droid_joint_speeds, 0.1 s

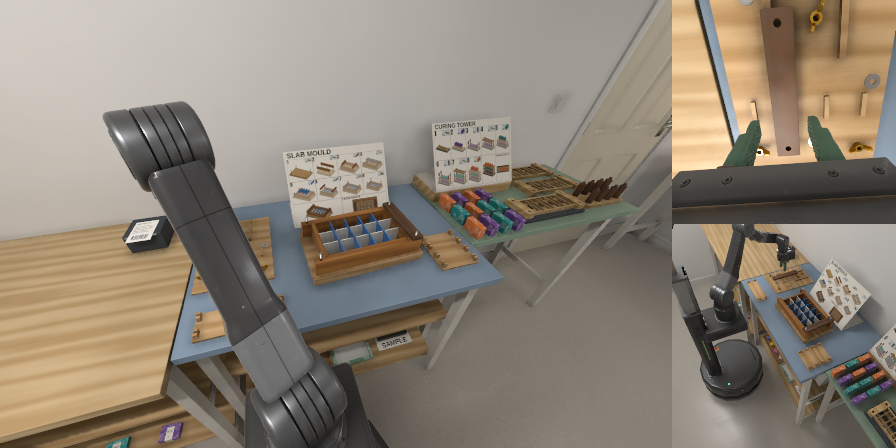R joints -27 43 71 0 65 27, 600 199 950, 2 0 -100, 0 -100 0, 53. Torso joints 437. Base. Camera -85 -21 1491, 76 -20 -62, -26 -97 0

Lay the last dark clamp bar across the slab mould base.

[-0.01, 0.07, 0.00, -0.04, -0.03, 0.02, 0.52, -0.001, 0.000, 0.000, 0.00]
